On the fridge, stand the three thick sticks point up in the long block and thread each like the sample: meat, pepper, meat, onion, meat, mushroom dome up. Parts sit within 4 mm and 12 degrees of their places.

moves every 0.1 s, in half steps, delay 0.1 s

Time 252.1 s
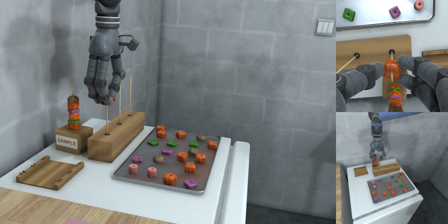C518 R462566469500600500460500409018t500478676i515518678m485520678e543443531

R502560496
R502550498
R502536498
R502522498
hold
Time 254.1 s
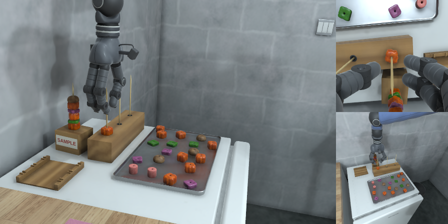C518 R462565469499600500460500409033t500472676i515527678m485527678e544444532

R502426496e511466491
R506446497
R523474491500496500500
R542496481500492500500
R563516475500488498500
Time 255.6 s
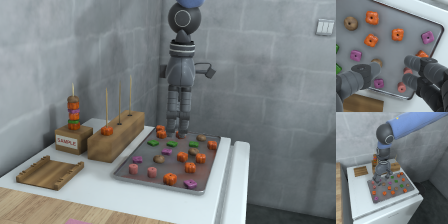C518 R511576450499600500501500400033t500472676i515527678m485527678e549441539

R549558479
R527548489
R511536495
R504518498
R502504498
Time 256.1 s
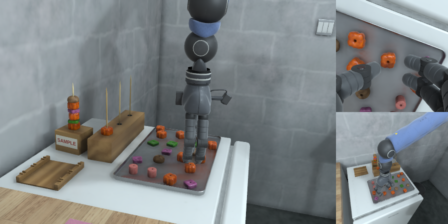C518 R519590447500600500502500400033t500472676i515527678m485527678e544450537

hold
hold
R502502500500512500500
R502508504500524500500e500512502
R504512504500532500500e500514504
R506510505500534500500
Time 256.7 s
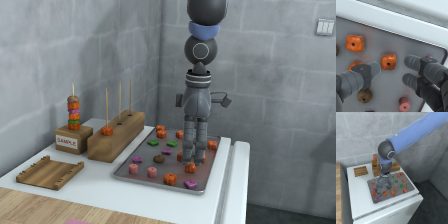C518 R519591447500600500493500400033t500472676i515527678m485527678e544452537

R506514503500526500500
R504520500500518500500
R502522500
R500518498
R502510498
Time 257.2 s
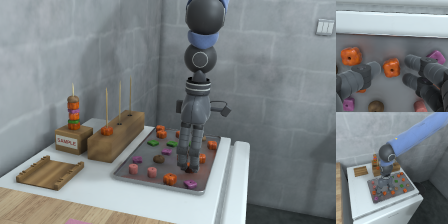C518 R520596448500600500472500404033t500472676i515527678m485527678e543457539

R502502498
hold
hold
Rt500504501i500494500m500495500
hold
Rt500505500m500495500
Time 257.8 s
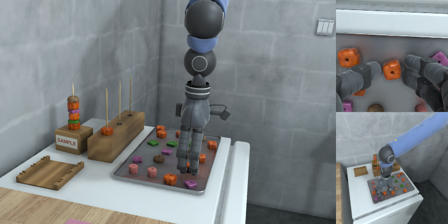C518 R520598448500600500472500404032t500472676i515526678m485527678e543458539

Rt500506500i500494500m500495500
Rt500501500i500494500m500499500
Ri500494500
Rt500503499i500499499m500497499
Rt500507498i500498499m500495499
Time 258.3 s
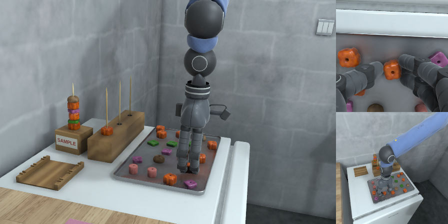C518 R520598448500600500472500404023t500475677i515518679m485523679e543458539

Rt500509497i500497498m500494498
hold
R502490498
R502474498i500496499m500494498
R500452500e513468508
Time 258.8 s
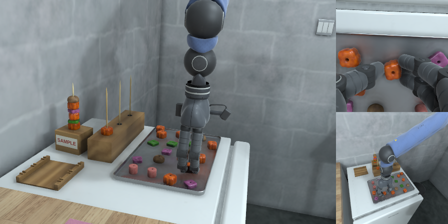C518 R520597449500600500472500404021t500477677i515518678m485523678e543457539

R496432504t500507498e519454508
R483418512e527450515
R467410523502502500500t500508497i500495498m500493498e532450522
R454410533t500509497i500494498e534452524
R445416540m500492498e533458526
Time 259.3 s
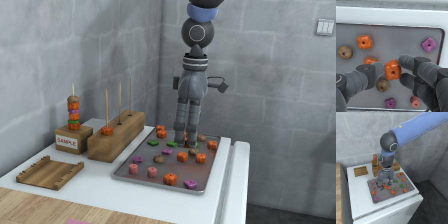C518 R516579452500600500472500404021t500478677i515518678m485523678e549445542

R441426544500502500500e530464521
R436432547e527470515
R432436551502502500500e521474510
R430440553502502500500e514480504
R426446554502502500500e510482501
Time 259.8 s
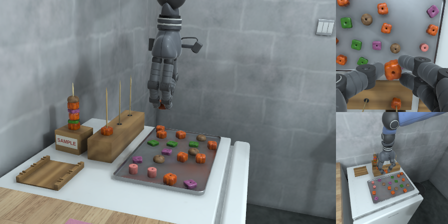C518 R497557467500600500470500404020t500478677i515518678m485523678e558433548

R423454556502504500500e504488496
R421462558e499494494
R421468560e493498489
R423478558502502502500e488502485
R430490551e482508482
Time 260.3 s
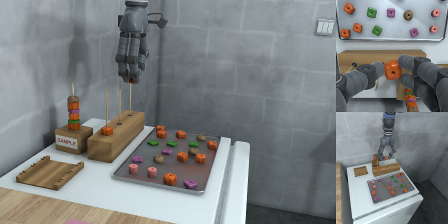C518 R474547483501600499468500405020t500478677i515518678m485523678e558431546

R441498542e480512482
R458502530e483512486
R478504518
R493500505
hold
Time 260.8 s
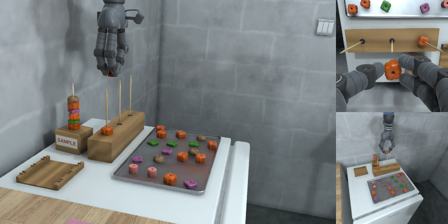C518 R462547493500600500468500405020t500478677i515518678m485523678e555432543

hold
hold
hold
hold
R506498497
R511498495
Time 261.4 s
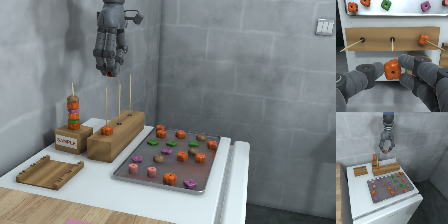C518 R462547493500600500468500405020t500478677i515518678m485523678e555432543

R513498493
R513498495
R513498495
R511498495
R511498495
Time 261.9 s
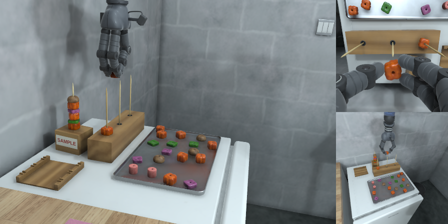C518 R465548492499600500468500405020t500478677i515518678m485523678e556432545

R513498495
R513498495
R511498495
R509502495
R506504497
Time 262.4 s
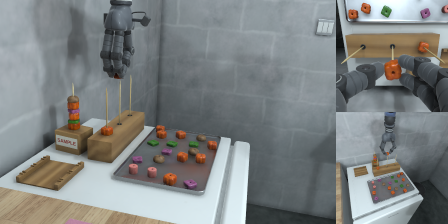C518 R467548491500600500468500405020t500478677i515518678m485523678e557432546

R502506498
R502508498
R502508498
R502506496
R502502496
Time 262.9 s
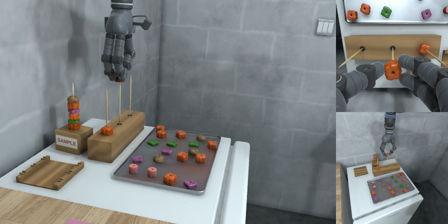C518 R468551491500600500468500405020t500478677i515518678m485523678e557434547

hold
hold
R502498498
R502512498
R502530498
R500548496
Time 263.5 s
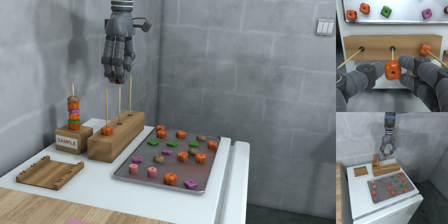C518 R468553491500600500468500405020t500478677i515518678m485523678e556435547

R500558496
R502564496
R502564496
R502562498
R502556498
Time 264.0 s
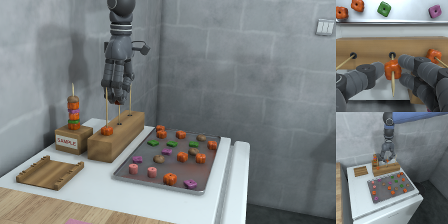C518 R467569491500600500468500405020t500478677i515518678m485522678e552445548

R502544496
R502530496500500500500
R502514498
hold
hold
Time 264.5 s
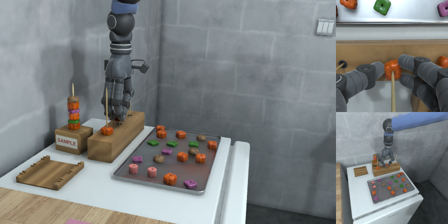C518 R468581491500600500468500405020t500478677i515518678m485522678e550452548

hold
Rt500504499i500497499m500496499
R500494496t500501500i500499500m500499500
Rt500499500i500502500m500502500
R502492498t500498500i500503500m500503500
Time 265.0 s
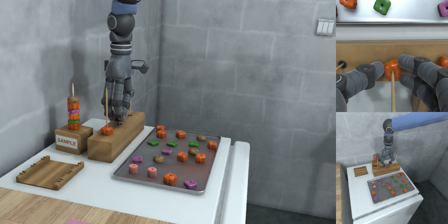C518 R467581491500600500468500405021t500477677i515518678m485522679e550452548

R502478498t500497500i500505500m500504500
R502460498t500495500i500508500m500505500
R502438498t500496499m500502499e508470497
R502418498t500498499e513458495
R502406496e515454494
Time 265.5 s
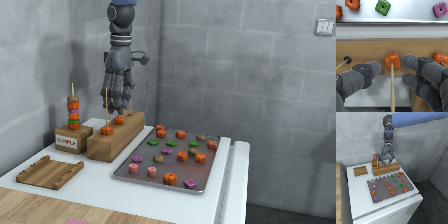C518 R467573491500600500468500405033t500471677i515526678m485528678e552448548

R500404496e515456492
R502414498e513462493
R506432501500502498500e510472497
R523452507500506498500e517480510
R543472515500508500500
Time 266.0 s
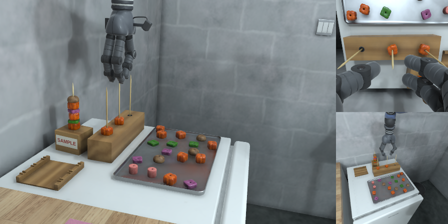C518 R468550491500600500467500405034t500471676i515527678m485527678e557435548

R564494523500510500500
R579516529500514498500
R581540529500518498500e538528559
R574558526500520500500e532536554
R562572521500520500500e523546547
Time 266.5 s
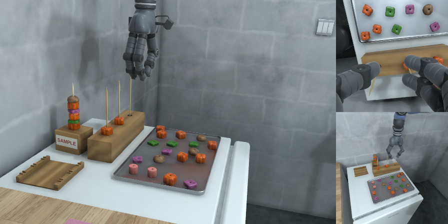C518 R485552498500600500456500410034t500471676i515527678m485527678e568436562

R552582518500518498500e514554540
R541590513500516498500e503556528
R531592510500514500500e498556522
R520586504e492552513
R512576501500502500500e489546507
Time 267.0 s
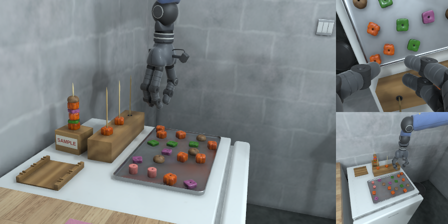C518 R498575503500600500442500419034t500471676i515527678m485527678e571449571

R506558499e488540503
R504538498e492530503
R502516496500500502500e496516502
R502502496e500506502
hold
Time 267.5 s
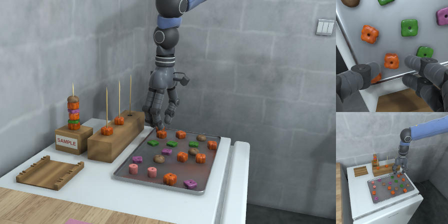C518 R499590504500600500441500419034t500471676i515527678m485527678e569457572

hold
R502514500500498500500
R504532500500496500500t500503499i500497499m500498499
R504536500t500501500i500499500m500499500
R502528498t500502500i500498500m500499500
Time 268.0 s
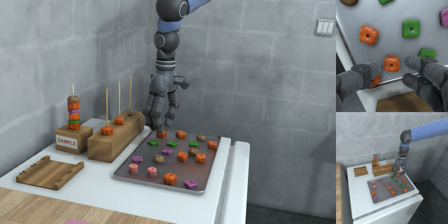C518 R500594504500600500442500419033t500472676i515527678m485527678e568460572

R502516498t500504499i500496499m500497500
Rt500499500i500501500m500501500
Rt500499501i500501501m500501501
Rt500498501i500502501
Rt500503500i500496500m500497500
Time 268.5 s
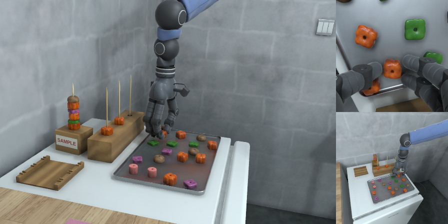C518 R500598504500600500442500418031t500473676i515526678m485526678e567462572

Rt500505500i500494500m500495500
Rm500495500
Rt500504500i500495500m500495500
Rt500500501i500494500m500499500
Ri500498500
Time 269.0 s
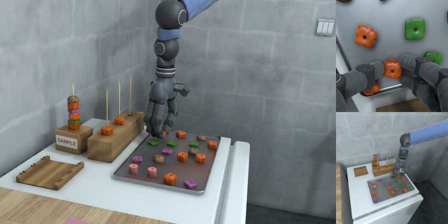C518 R500598504500600500442500418022t500477677i515520679m485522678e567462572

Rt500504499i500498499m500497499
Rt500508497i500497498m500495498
R502494498t500506498i500498499m500496499
R502482496t500505498i500497499
R500464496t500505498m500496499e506484501
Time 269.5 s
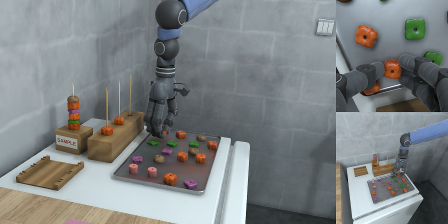C518 R500598504500600500442500418020t500478677i515519678m485521678e567462572

R500442498t500506498i500496499m500495499e512468501
R500422498500498500500e516460502
R494406499500492500500t500506498i500495498m500494498e518452500
R486398502500486498500t500507498m500493498
R477396506500482498500i500495498
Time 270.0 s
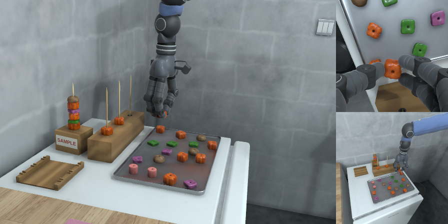C518 R499578504499600499446499416019t500479676i515518678m485521678e572452572

R469398509502480498500
R460404512502478498500e500450478
R448408512500476500500t500508497e495450471
R436420517500478500500
R425436522502480500500
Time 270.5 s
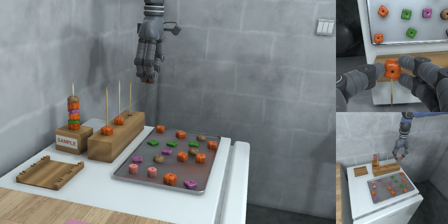C518 R487552508500600499464499407018t500479676i515518678m485520678e574438568

R421464523502484500500
R425488520502488500500e459498455
R446504516502492500500
R465508508
R485506504t500506498i500496499m500494498
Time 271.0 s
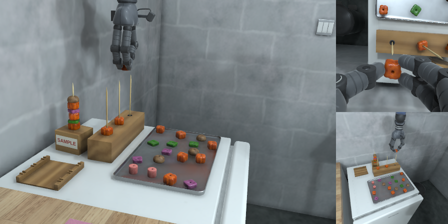C518 R468547514501600500476500403018t500479676i515518678m485521678e566434557

Rt500505498i500497499m500495498
R502496498
hold
hold
R506498497
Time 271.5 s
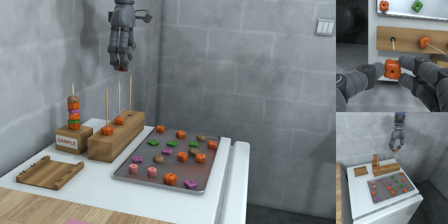C518 R467547515500600500476500403019t500478676i515518678m485521678e564435556

R511498495
R513498495
R513496495
R513498493
R511498493
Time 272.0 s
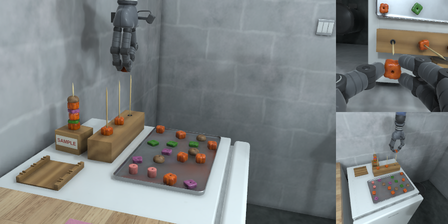C518 R469548514500600500476500403019t500478676i515519678m485521678e565435558

R511498495
R513498495
R513498495
R513498495
R509500495
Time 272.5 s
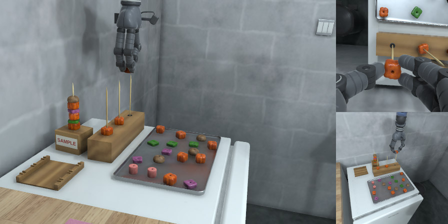C518 R472548513500600500476500403019t500478676i515519678m485521678e567435560

R507504495
R504506496
R502506498
R502506498
R502506498
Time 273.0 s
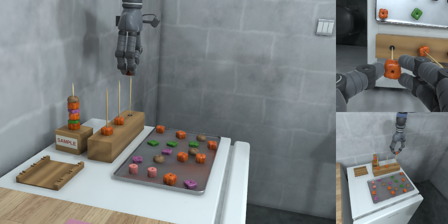C518 R473550513500600500476500403019t500478676i515519678m485521678e567436560

hold
hold
R502498496
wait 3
R502504498
R502520498
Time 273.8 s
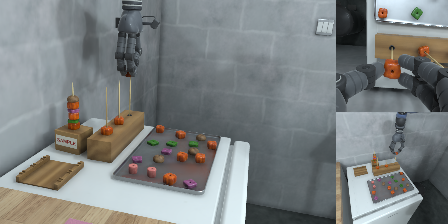C518 R473552513500600500476500403019t500478676i515519678m485521678e567437560

R502538498
R502554496
R502562496
R502566496
R502562498
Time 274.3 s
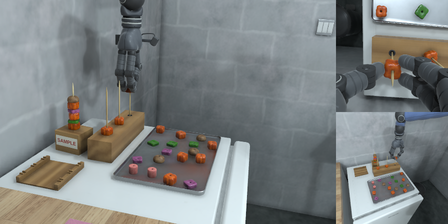C518 R473566513501600500476500403019t500478676i515519678m485521678e564444561

R502558498
R502550496i500496499
R502538496
R502522496
hold
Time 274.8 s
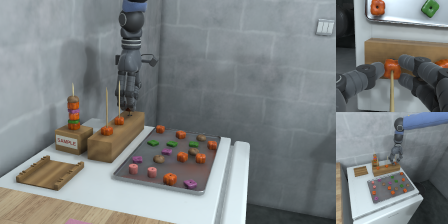C518 R473580513501600500476500403019t500478676i515518678m485520678e561454562

R502498498
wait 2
R502496498t500503499i500498499m500498499
R502494498t500501500i500499500m500499500
Rt500498500i500502500m500501500
R502492498t500497500i500503500m500503500
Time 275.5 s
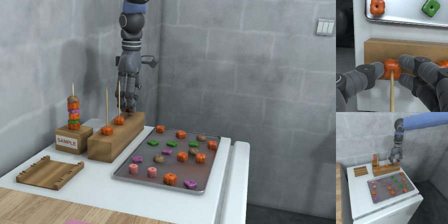C518 R473581513500600500476500403020t500477677i515519678m485521678e561454562

R500478498t500496500i500504500m500504500
R500460498t500495500i500507500m500505500
R502438496t500497500e507470495
R502418496e509460493
R502406498e511458493
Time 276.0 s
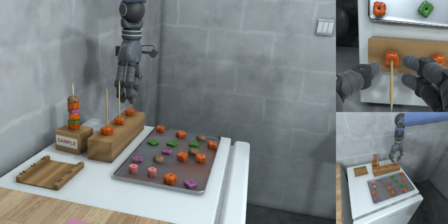C518 R473570513500600500476500403032t500472677i515526678m485526678e563450562

R502404498e511458491
R502416496e509462489
R507432493
R522448484
R539462472
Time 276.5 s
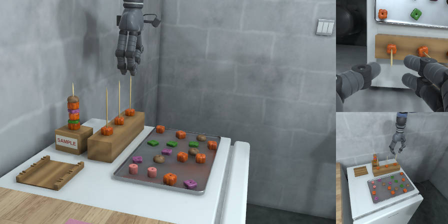C518 R474548512500600500476500403033t500472677i515527678m485527678e567438561

R554474464
R561482458e519476506
R552490466e515464494
R537494474e509478495
R520498484
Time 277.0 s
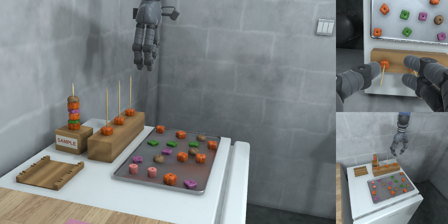C518 R487544503500600501476500403033t500472677i515527678m485527678e573430563

hold
hold
hold
hold
hold
hold
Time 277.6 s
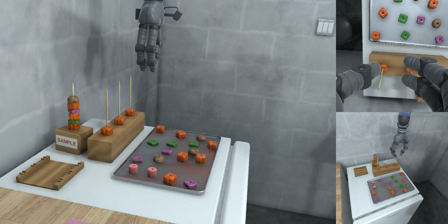C518 R489544502500600500476500403033t500472677i515527678m485527678e574430563

hold
Rt500497501i500504501m500503501
Rt500481506i500519505m500519505
Rt500463506i500535505m500541505
Rt500448500i500552500m500549501
Rt500457495i500546495m500545495
hold
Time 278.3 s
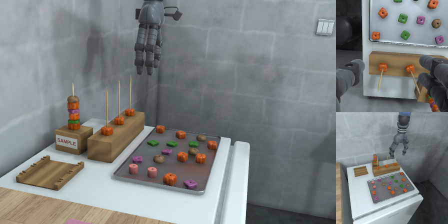C518 R488544502500600500476500403103t500436683i515561684m485563684e574430563

Rt500487496
Rt500493498
hold
Rt500499500i500501500
R506500497t500509500i500492500m500493500
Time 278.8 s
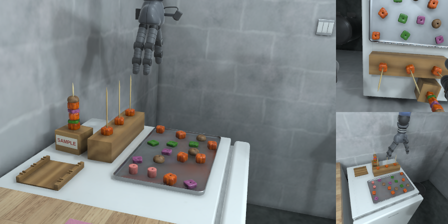C518 R488544502500600500476500403152t500407676i515590678m485590678e574430563

R511504495500502500500t500513500i500488500m500488500
R515508494500504500500t500511500i500488500m500489500
R517512492500506500500t500509499i500489499m500490499
R521518490500510500500t500507500i500489500m500489500
R527522489500512500500t500507500i500489500m500489500
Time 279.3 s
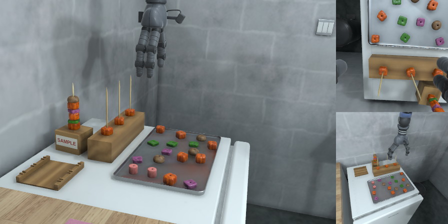C518 R491546501500600500473500404132t500421677i515575678m485576678e574431565

R532526487500514500500t500506500i500488500m500488500
R534530488500518500500t500507500i500488500m500489500
R536532486500520500500t500507500i500488500m500489500e503518512
R536532486500522500500t500508500i500488500m500488500
R538534484500524500500t500509500i500488499m500488500
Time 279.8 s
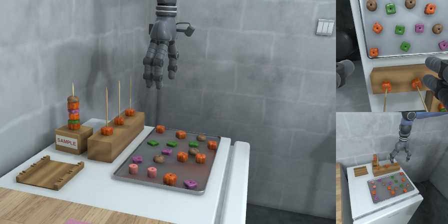C518 R499555499500600500459500409104t500432677i515557678m485559678e575436568

R538536486500524500500t500509499i500488493m500488495
R538536486500524500500t500510500i500488488m500488490
R536536486500524500500t500510500i500487484m500487483
R536536486500524500500t500510499i500489488m500489486
R536538488500524500500t500512492i500497494m500496493e500528514
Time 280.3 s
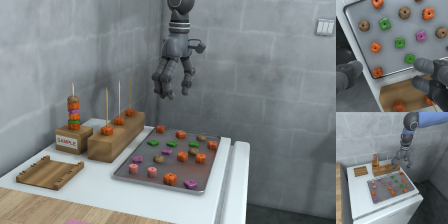C518 R509565495500600501438501421069t500446677i515537666m485538668e575442571

R534538488500524500500t500512486i500498498m500497497e501524512
R534540486498522500500t500512484i500498500m500497500e499526510
R534540488500518500500t500510491i500499499m500499499
R532538487500516500500t500501503i500497499m500497499
R530540487500514502500t500497503i500499500m500499500
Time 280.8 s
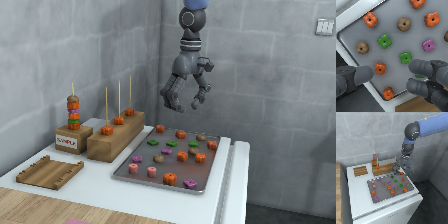C518 R519578492501600501422501437042t500466660i515531660m485531660e573450573

R527540489500508502500t500500497
R523538492t500504495
R517534494t500504496e496522504
R513530493t500498500e494518501
R507526495t500502499e496518504
